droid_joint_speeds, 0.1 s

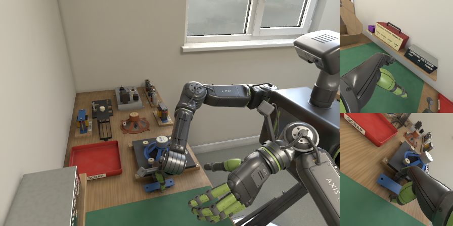R joints 97 10 -117 76 85 -99 150, 522 -127 20, -1 -1 -100, 7 -100 1, 45, tips 15 16 124, 24 78 125, 6 73 124, -10 41 66, -21 39 59. L joints 81 48 -50 132 42 -103 133, 498 175 322, 66 -51 -56, -61 -79 1, 96, tips 15 12 123, 21 -106 124, 4 -106 125, -13 -107 122, -28 -104 102. Torso joints 321. Base. Camera 671 494 698, -25 -84 -49, -96 28 2

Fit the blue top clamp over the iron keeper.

[0.00, 0.00, 0.00, 0.00, 0.00, 0.00, 0.00, 0.61, 0.000, 0.000, 0.000, 0.000, 0.000, 0.000, 0.000, 0.020, 0.000, 0.000, 0.000, 0.000, 0.000, 0.000, 0.000, 0.00, 0.01, 0.00, 0.00, 0.00, 0.01, 0.00, 0.00, 0.000, 0.000, 0.000, 0.000, 0.000, 0.000, 0.000, 0.000, 0.000, 0.000, 0.000, 0.000, 0.000, 0.000, 0.000, 0.000, 0.000, 0.000, 0.00]
